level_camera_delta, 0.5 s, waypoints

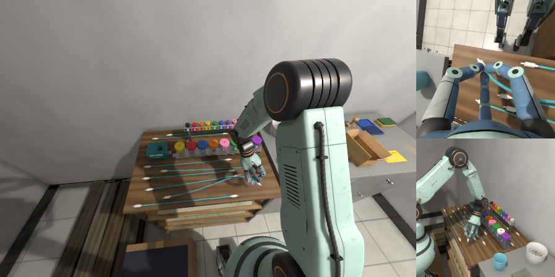R 225 654 290, 35 83 -44, -87 46 17, 5, tips 0 -13 147, 9 3 143, -9 3 143. Base. Head -6 50. Camera 1552, 0 77 64, 100 0 0

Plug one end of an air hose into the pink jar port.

R495461513523541560495t500506497i482496489m518496489 B500500500
